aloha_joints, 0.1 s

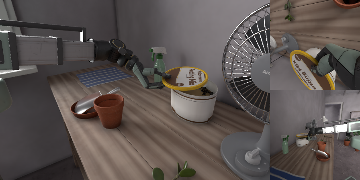R joints -54 79 96 92 -55 -58 -120, 597 451 151, 99 13 0, 4 -27 -96, 0, tips 16 41 123, 21 54 126, 5 50 124, -13 46 121. Torso joints 671. Camera 644 -182 390, -25 88 -41, 97 24 -6
[-0.941, 1.387, 0.096, 0.092, -0.956, -1.011, -2.094, 0.00, 0.016, 0.041, 0.123, 0.021, 0.054, 0.126, 0.005, 0.050, 0.124, -0.013, 0.046, 0.121, 0.671]

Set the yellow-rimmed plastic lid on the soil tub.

[-0.857, 1.383, 0.075, 0.070, -0.829, -0.758, -2.363, 0.00, 0.018, 0.076, 0.103, 0.018, 0.026, 0.111, 0.005, 0.041, 0.119, -0.012, 0.042, 0.119, 0.671]
